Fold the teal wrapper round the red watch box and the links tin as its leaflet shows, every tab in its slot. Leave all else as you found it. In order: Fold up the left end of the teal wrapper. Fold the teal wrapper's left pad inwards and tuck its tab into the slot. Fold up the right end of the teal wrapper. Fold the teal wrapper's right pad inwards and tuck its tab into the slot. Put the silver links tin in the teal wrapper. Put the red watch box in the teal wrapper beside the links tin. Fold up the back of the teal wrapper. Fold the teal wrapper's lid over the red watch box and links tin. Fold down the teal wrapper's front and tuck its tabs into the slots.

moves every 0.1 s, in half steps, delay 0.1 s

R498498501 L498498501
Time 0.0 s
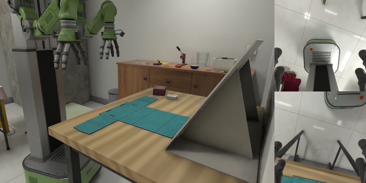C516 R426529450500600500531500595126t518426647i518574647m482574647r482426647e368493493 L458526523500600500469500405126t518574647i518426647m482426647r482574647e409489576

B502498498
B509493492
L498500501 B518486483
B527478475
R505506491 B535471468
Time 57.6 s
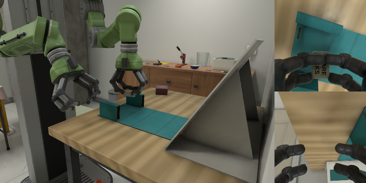C516 R459550376549582470556497583044t518470630i518530631m482530631r482470630e360506429 L491550410501600501594499466000t518512625i518498623m482480630r482521630e453501476

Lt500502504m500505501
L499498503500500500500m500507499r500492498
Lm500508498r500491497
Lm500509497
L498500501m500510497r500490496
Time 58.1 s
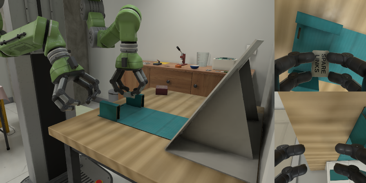C516 R459549377549582470556497583044t518470630i518530631m482530631r482470630e360506430 L491550410501600501594500466016t518516631i518484630m482479633r482521633e453501476

L493504494500506500500m500511496r500489496
L483510486502516499500m500511495r500488495
L476514480502522499500m500512495
L472518477502524499500m500513494r500487494
L470522478502522499500
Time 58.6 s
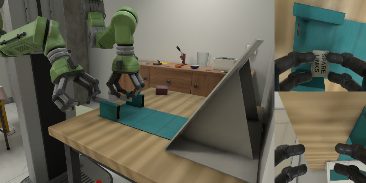C516 R459549376549582470556497583044t518470630i518530631m482530631r482470630e360506430 L487553407501600502589500455016t518516631i518484630m482480633r482520633e453501474

L473522479502520499500m500514493r500486493
L481522487500514500500m500515492r500485492
L486520493500510500500
L490522498m500516492r500484492
L495522498m500516491r500483491
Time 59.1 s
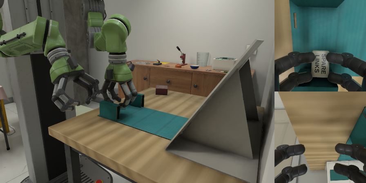C516 R459549376549582470556497583044t518470630i518530631m482530631r482470630e360506430 L482559402502600504582501443016t518516631i518484630m482480632r482520632e452501472

L497520499m500517491
L498516501r500482490
L499512503m500518490
L499510503r500481490
Lm500519490r500481489
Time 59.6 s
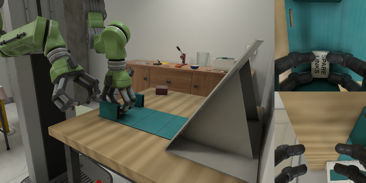C516 R459549376549582470556497583044t518470630i518530631m482530631r482470630e360506430 L481564402502600503582500443016t518516630i518484630m482480632r482520632e452502472

Lm500520489r500480489
hold
Lm500521489r500479488
L500500500t500501501i500499501m500521488
Lm500522488r500478487
hold
L499500503i500499501m500523487r500477486
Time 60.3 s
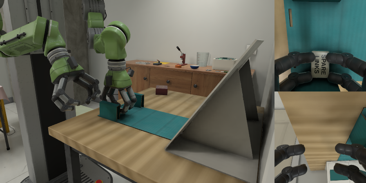C516 R459549376549582470556497583044t518470630i518530631m482530631r482470630e360506429 L481564402502600503582500443016t518516630i518484630m482480631r482520632e452502471

hold
Lt500501501m500524486r500476486
hold
Lm500525485r500475485
L498500501
Lt500508502i500493502m500520487r500480486
L500504504t500515501i500485501m500515488r500486487
L500506504t500523502i500477501m500508491r500492490
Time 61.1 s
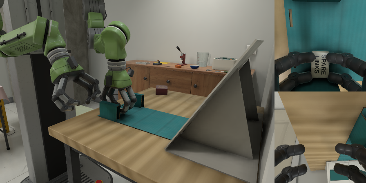C516 R459549376549582470556497583044t518470630i518530631m482530631r482470630e360506429 L481563402502600503582500443020t518519630i518482630m482480631r482520631e452502471

Lt500523507i500470509m500503503r500497503
Lt500514512i500479515m500495517r500504517
L499500503t500510513i500490512m500490519r500509519
Lt500504508i500499507m500487514r500513514
Lm500482505r500518505
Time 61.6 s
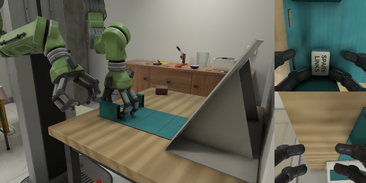C516 R459549376549582470556497583044t518470630i518530631m482530631r482470630e360506430 L482564402502600503582500443079t519546645i518451645m482473645r482526645e452502472

Lt500500501m500479502r500521502
Lm500478500r500522500
Lm500481499r500518499
Lm500485498r500520499
Lm500490498r500514498
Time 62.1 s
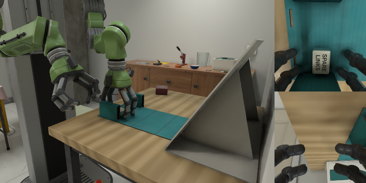C516 R459549377549582470556497583044t518470630i518530631m482530631r482470630e360506429 L481564402502600502582500443078t519547647i518453646m482451647r482545647e452502472

Lr500511499
Lm500504500
Lm500508501r500505500
Lm500508501r500503500
L501502502m500507501r500501500
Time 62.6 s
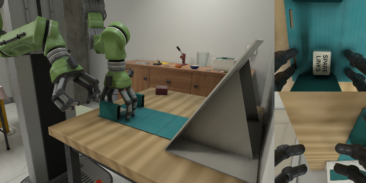C516 R459549377549582470556497583044t518470630i518530631m482530631r482470630e360506429 L481564402502600503582500443078t519547647i518453646m482447646r482554646e452502472

L501492502m500508500r500499500
L501470502m500509500r500498501
L502442499m500505500r500495501
L500418500m500500501r500494501
L500418504m500498500r500495500
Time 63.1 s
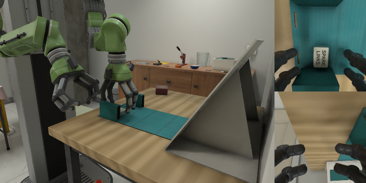C516 R459550376549582470556497583044t518470630i518530631m482530631r482470630e360506429 L482556402502600503582500443078t519547647i518453646m482455646r482551647e452501472

L502446510500498500500
L512480523500496500500
L528498542500492500500
L541500563500490500500
L551500580500486500500
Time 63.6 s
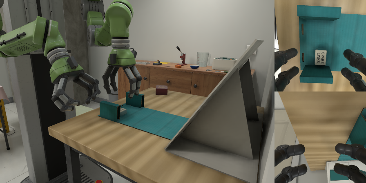C516 R459549376549582470556497583044t518470630i518530631m482530631r482470630e360506429 L487547410502600502585500447078t519547647i518453646m482453646r482547646e452499476

L561500593500482500500
L569500605500480500500
L574500611500480500500
L577500619500480500500
L578500621500478500500
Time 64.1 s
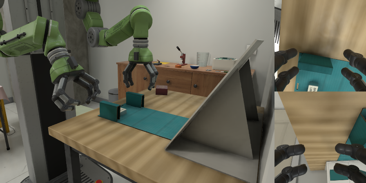C516 R459549377549582470556497583044t518470630i518530631m482530631r482470630e360506430 L503547434500600501592500461078t519547647i518453646m482453646r482547646e450500486

L577500619500478500500
L576500615502480499500
L573500608502480499500
L565500596502482499500
L555500583502486499500
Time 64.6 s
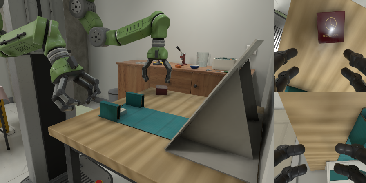C516 R459549377549582470556497583044t518470630i518530631m482530631r482470630e360506430 L523547464499600499598501479078t519547647i518453646m482453646r482547646e452500491

L541500563501490497500
L521498532501494497500
L504498509
hold
hold
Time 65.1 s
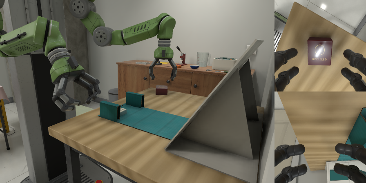C516 R459549377549582470556497583044t518470630i518530631m482530631r482470630e360506429 L530547474500600499599500485078t519547647i518453646m482453646r482547646e456499492

hold
L499524498
L498550495
L496564495
L497560499
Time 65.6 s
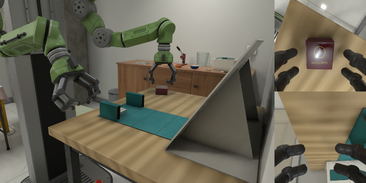C516 R459549377549582470556497583044t518470630i518530631m482530631r482470630e360506429 L529554473500600500599500485078t519547647i518453646m482453646r482547646e456501492

L498548501
L496532502
L496514502
hold
hold
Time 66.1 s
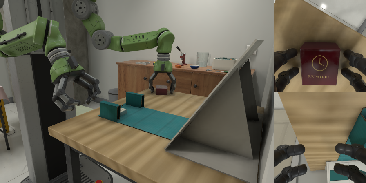C516 R459549377549582470556497583044t518470630i518530631m482530631r482470630e360506429 L529564473500600500599500485078t519547647i518453646m482453646r482547646e455503492

Lt500498500i500503500m500503500r500497500
Lt500493494i500509492m500509492r500491493
Lt500489490i500512488m500512487r500488488
Lt500489487i500512486m500512486r500487486
Lt500490491i500504497m500504497r500495496
